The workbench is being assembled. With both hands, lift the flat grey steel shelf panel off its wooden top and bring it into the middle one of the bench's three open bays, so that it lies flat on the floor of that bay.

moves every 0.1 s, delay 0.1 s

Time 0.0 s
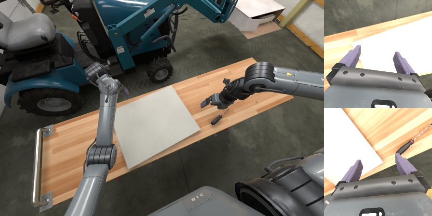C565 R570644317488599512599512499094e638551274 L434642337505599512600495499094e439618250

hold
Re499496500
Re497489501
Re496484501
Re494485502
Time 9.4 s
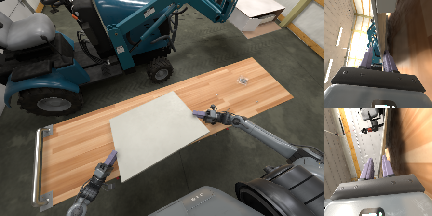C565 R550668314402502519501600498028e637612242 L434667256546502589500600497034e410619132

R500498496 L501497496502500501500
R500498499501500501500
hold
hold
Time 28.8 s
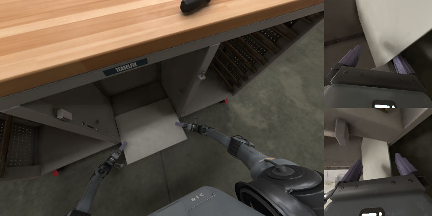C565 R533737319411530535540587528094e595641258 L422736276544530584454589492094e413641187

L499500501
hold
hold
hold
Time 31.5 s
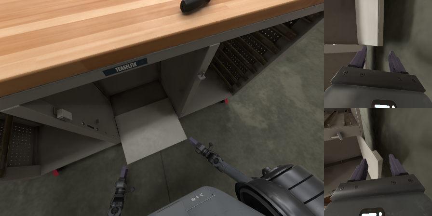C565 R561744283440536571526593475062e605640212 L427744229497536593498593464062e440640145

R482506484494511503500 L524506500497488494500
R476504487496508502500 L527505508498491495500
R470502494497505501500 L526502518
R466501501 L524501524500498499500
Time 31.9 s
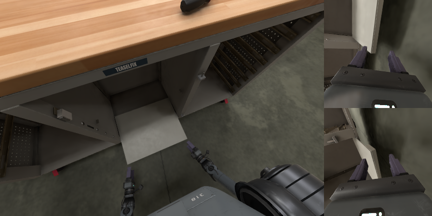C565 R553746275451540577516591463062e596641201 L438746229484541590514591461062e454641144

R470500510500501500500 L514500527
R477500515 L505500526
R485500517 L498500523
R491500516500500500466 L495500518500500500466
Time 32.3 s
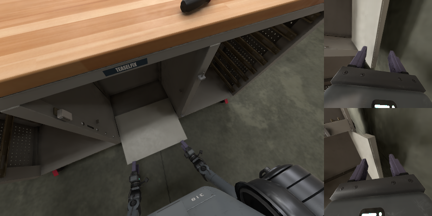C565 R541747278453541578515591461062e590643201 L445747239482541589516591461062e459643149

R496500512 L496500512
R498500507 L498500507
L499500503
R500500500
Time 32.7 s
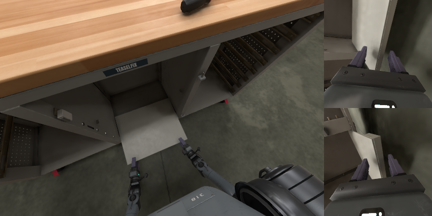C565 R538747283453541578515591461049e588644204 L443747245482541589516591461062e458645152

hold
hold
hold
hold
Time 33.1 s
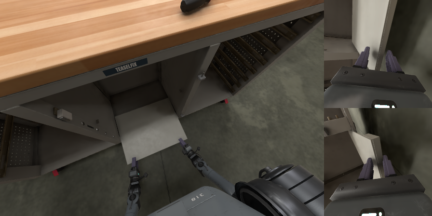C565 R538747283453541578515591461030e588645205 L443747246482541589516591461040e458645153

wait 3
L499499501
hold
L499499502
hold
hold
R499498503 L498497504499500500500
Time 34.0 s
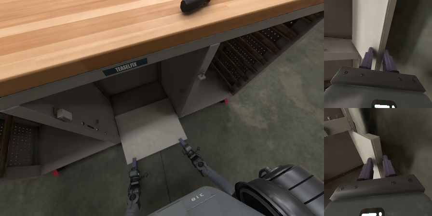C565 R538747283452541578515591462030e588645205 L443747246482541590515591461030e458645153

R498496507498499499500 L497495507498500499500
R496492513497499499500 L496490512497500499500
R494488521496499499500 L494487518497500498500
R491484527495499498500 L492483524496499498500e494497493
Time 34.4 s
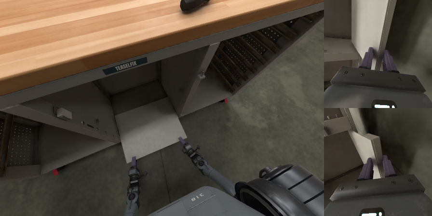C566 R537744286452544576516590459030e590644205 L442744248483544588516589458030e458644152

R489483531495499497500 L490482528495499498500e494498495
R487485536496500498497 L488484532496499498497
R484488540497500499500 L485487537497499499500
R482492545498500499500 L483491542499500499500
